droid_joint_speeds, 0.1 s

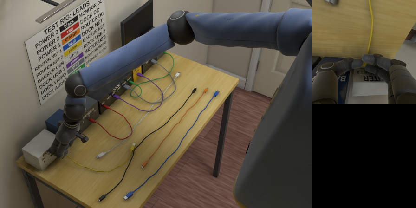R joints 70 11 -99 67 -54 -23 46, 904 87 43, 29 13 -95, -9 99 10, 1, tips 0 -14 159, 15 5 158, -15 14 163. Torso joints 922. Base. Camera -13 810 1370, 39 -61 -69, -84 -55 0

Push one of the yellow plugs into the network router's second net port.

[0.00, 0.00, 0.00, 0.00, 0.00, 0.00, 0.00, 1.00, 0.000, 0.000, 0.000, 0.000, 0.000, 0.000, 0.000, 0.000, 0.000, 0.000, 0.000, 0.000, 0.00]
